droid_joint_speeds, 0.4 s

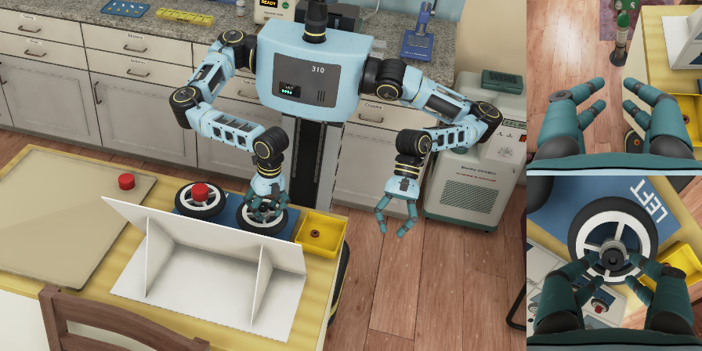R joints 78 12 -76 84 -103 100 117, 473 8 101, 0 -1 -100, -67 74 0, 39, tips 18 -28 131, 19 27 130, -19 23 130, -19 -24 131. L joints -17 74 19 136 54 -70 131, 469 333 141, 65 -1 -76, -1 -100 0, 24, tips 19 20 130, 19 -21 131, -19 -20 131, -19 20 131. Torso joints 690. Base. Camera 1494 293 1112, -73 -21 -64, -31 95 4

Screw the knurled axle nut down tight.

[0.04, 0.04, -0.07, 0.16, 0.07, -0.03, -1.95, 0.69, 0.000, 0.000, 0.000, 0.000, 0.002, 0.002, 0.000, 0.002, 0.003, 0.000, 0.000, 0.000, 0.00, 0.00, 0.00, 0.00, 0.01, -0.01, 0.00, 0.78, 0.000, 0.000, 0.000, 0.000, 0.000, 0.000, 0.000, 0.000, 0.000, 0.000, 0.000, 0.000, -0.003, 0.000, 0.000, 0.000]
